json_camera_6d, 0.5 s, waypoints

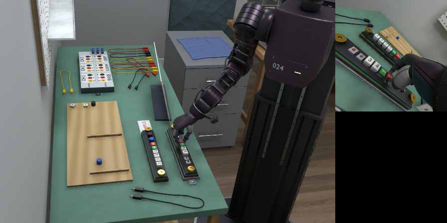R 50 109 1402, -8 84 54, -97 6 -23, 4, tips 13 28 104, 13 52 105, 6 38 52, -8 35 47, -18 35 43. Base. Camera 896, 7 -84 -54
{"arm": {"position": [0.050, 0.109, 1.402], "rotation": [0.226, 0.543, -0.809, -0.971, 0.060, -0.231], "gripper": 0.004, "thumb": [0.013, 0.028, 0.104], "index": [0.013, 0.052, 0.105], "middle": [0.006, 0.038, 0.052], "ring": [-0.008, 0.035, 0.047], "little": [-0.018, 0.035, 0.043]}, "base": [0.000, 0.000, 0.000]}

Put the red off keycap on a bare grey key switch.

{"arm": {"position": [0.050, 0.113, 1.405], "rotation": [0.225, 0.544, -0.809, -0.972, 0.062, -0.229], "gripper": 0.000, "thumb": [0.017, 0.058, 0.089], "index": [0.019, 0.024, 0.090], "middle": [0.006, 0.038, 0.053], "ring": [-0.008, 0.035, 0.047], "little": [-0.018, 0.035, 0.043]}, "base": [0.000, 0.000, 0.000]}
